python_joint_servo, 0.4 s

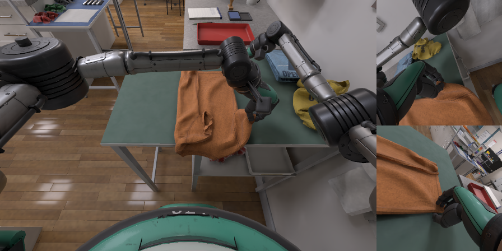R joints 64 21 -36 45 72 -70 -55, 658 -183 915, 2 4 -100, 53 85 5, 25, tips 15 28 124, 21 68 125, 4 69 125, -13 65 122, -28 67 109. L joints 86 9 -89 96 75 -54 11, 376 -193 978, 0 0 -100, -22 98 0, 0, tips 16 -43 122, 21 -58 125, 4 -55 124, -13 -52 122, -27 -54 109. Torso joints 298. Base. Head 0 52. Camera 104 0 1341, 56 0 -83, 0 -100 0
right.servo_j([1.112, 0.371, -0.624, 0.786, 1.264, -1.227, -0.953])
right.gripper.move(0.025)
right.move_thumb(0.015, 0.028, 0.124)
right.move_index(0.021, 0.068, 0.125)
right.move_middle(0.004, 0.069, 0.125)
right.move_ring(-0.013, 0.065, 0.122)
right.move_little(-0.028, 0.067, 0.109)
left.servo_j([1.494, 0.159, -1.558, 1.672, 1.309, -0.937, 0.198])
left.gripper.move(0.000)
left.move_thumb(0.016, -0.043, 0.122)
left.move_index(0.021, -0.058, 0.125)
left.move_middle(0.004, -0.055, 0.124)
left.move_ring(-0.013, -0.052, 0.122)
left.move_little(-0.027, -0.054, 0.109)
torso.move(0.298)
base.move(0.000, 0.000, 0.000)
head.move(0.000, 0.908)

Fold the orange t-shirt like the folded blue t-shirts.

right.servo_j([1.110, 0.369, -0.624, 0.780, 1.265, -1.223, -0.959])
right.gripper.move(0.010)
right.move_thumb(0.016, 0.041, 0.121)
right.move_index(0.021, 0.061, 0.124)
right.move_middle(0.004, 0.065, 0.124)
right.move_ring(-0.013, 0.063, 0.122)
right.move_little(-0.028, 0.065, 0.109)
left.servo_j([1.494, 0.157, -1.557, 1.669, 1.310, -0.937, 0.197])
left.move_thumb(0.017, -0.055, 0.117)
left.move_index(0.020, -0.047, 0.121)
left.move_middle(0.005, -0.052, 0.123)
left.move_little(-0.027, -0.055, 0.109)
